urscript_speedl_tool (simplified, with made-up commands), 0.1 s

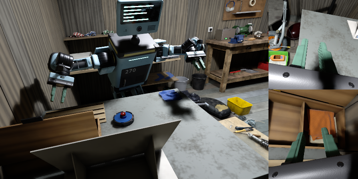R -387 332 661, -7 73 -68, -79 -46 -41, 33. L 364 294 881, 10 47 -87, -99 -1 -12, 22. Base. Camera 558, -3 42 91, 100 7 0

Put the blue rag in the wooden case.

right: speedl(in_tool([-0.003, -0.084, -0.121, -0.16, 0.22, 0.48]), a=5)
right: rq_move(179)
left: speedl(in_tool([0.000, 0.000, 0.000, 0.00, 0.00, 0.00]), a=5)
left: rq_move(204)
set_base([0.000, 0.000, 0.00])
